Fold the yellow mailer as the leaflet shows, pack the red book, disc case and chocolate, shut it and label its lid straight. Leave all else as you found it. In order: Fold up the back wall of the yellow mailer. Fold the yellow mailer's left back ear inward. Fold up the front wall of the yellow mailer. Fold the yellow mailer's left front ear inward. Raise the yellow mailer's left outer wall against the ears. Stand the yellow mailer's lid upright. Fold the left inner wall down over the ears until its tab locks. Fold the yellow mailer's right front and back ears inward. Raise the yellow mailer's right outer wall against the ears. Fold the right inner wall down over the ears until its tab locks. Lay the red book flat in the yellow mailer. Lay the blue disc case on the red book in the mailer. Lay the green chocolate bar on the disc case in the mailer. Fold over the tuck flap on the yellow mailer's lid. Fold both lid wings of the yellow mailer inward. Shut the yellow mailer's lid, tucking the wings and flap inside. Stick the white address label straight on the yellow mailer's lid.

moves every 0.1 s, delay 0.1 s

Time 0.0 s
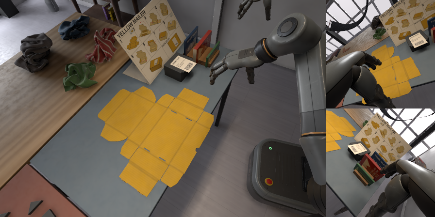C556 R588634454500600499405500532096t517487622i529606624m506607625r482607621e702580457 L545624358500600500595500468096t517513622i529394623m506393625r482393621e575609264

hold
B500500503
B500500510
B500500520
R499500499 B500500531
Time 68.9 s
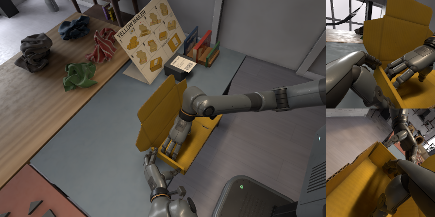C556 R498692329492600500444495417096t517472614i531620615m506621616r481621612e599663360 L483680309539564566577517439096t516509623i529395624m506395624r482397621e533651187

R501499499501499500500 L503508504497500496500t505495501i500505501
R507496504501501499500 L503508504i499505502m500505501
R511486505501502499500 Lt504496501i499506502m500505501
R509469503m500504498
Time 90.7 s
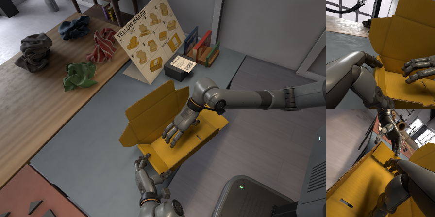C556 R501688337492600499422493437096t517468609i531625611m506626612r480626608e608665361 L476679305543560567583503444092t517503623i528403625m506387623r483402621e536657192

R468517480 L500509500
R473512483
R479508487 L501509500
R483504490e486495498 L502509501
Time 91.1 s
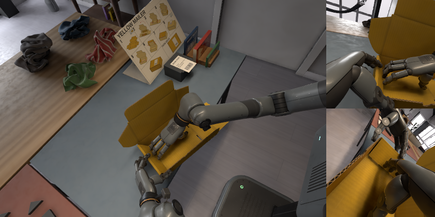C556 R488694328493600503421496438096t517468609i531624611m506626612r480626608e596664355 L476679305543560567583503444091t517503623i528403625m506387623r483402621e536657192

R485501491e487492505
R487499492m500503499e488493503 L502508501
R490500494i500502499e491496499
Rm500509496
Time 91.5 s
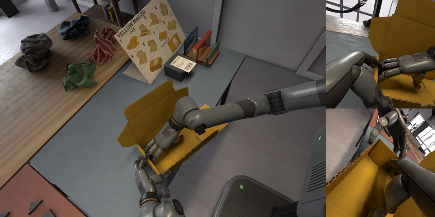C556 R484694325492600502421495439096t517468609i531624611m506619615r480625609e591661356 L475679305543560567584502445093t517502623i528401625m506385622r483402621e536657192

R496501496m500510495 L505508502m500512503
Rm500511495r500501500 Li500504501
Ri500502498m500512494r500501500
R497500497501499499500m500513493 Lm500513503
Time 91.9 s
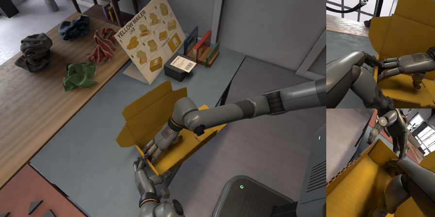C556 R483694325492600502421495439096t517468609i531624611m506621615r480626608e590661355 L475679304542560568584502446093t517502623i528400625m506384622r483402621e536657192

R495499496i500502499m500513493 L506508504
R493499494i500500501 L507508504
Rm500513492 L507509504
Rm500514492 L507511504
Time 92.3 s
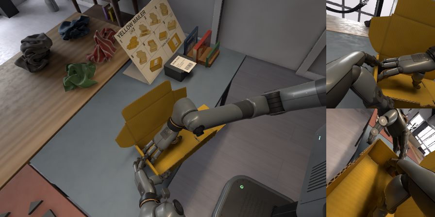C556 R482694324492600503421495439096t517468609i531626610m506622614r480626608e590661355 L475679304542560568584502446094t517502623i528400625m506384621r483402621e537657192

R495498495i500499500m500514491 L507513504
Rm500515491 L507514504
Rm500515490
Rm500515490
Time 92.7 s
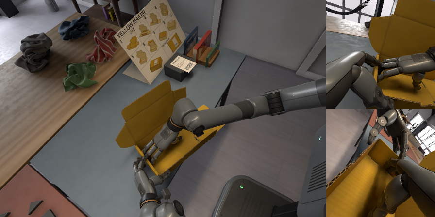C556 R482695324492600503421495439096t517468609i531625611m506623614r480626608e590661355 L475679304541560569584503447094t517502623i528400625m506384621r483402621e537657192

Rm500516490
Rm500516489
R496497496m500516489
R502497500m500516489 L506513503
R510494502m500516489 L505513502
R517482495500499500500
